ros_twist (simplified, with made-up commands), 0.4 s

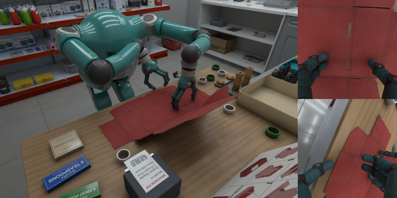R 371 100 828, 48 25 -84, 72 44 54, 59, tips 0 -38 137, 12 38 138, -12 37 138. L 542 112 818, 0 -1 -100, 1 100 -1, 93, tips 0 56 145, 12 -53 147, -12 -55 147. Base. Camera 1023 -425 1335, -67 47 -58, 58 82 -2

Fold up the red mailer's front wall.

right_twist: {linear: {x: 0.022, y: 0.000, z: 0.000}, angular: {x: 0.00, y: 0.00, z: 0.00}}
right_gripper: {position: 0.060}
right_thumb: {thumb_x: 0.000, thumb_y: 0.000, thumb_z: 0.000}
right_index: {index_x: 0.000, index_y: 0.000, index_z: 0.000}
right_middle: {middle_x: 0.000, middle_y: 0.000, middle_z: 0.000}
left_twist: {linear: {x: 0.000, y: 0.000, z: 0.000}, angular: {x: 0.00, y: 0.00, z: 0.00}}
left_gripper: {position: 0.092}
left_thumb: {thumb_x: 0.000, thumb_y: -0.003, thumb_z: 0.000}
left_index: {index_x: 0.000, index_y: -0.003, index_z: 0.000}
left_middle: {middle_x: 0.000, middle_y: 0.000, middle_z: 0.000}
cmd_vel: {linear: {x: 0.000, y: 0.000}, angular: {z: 0.000}}
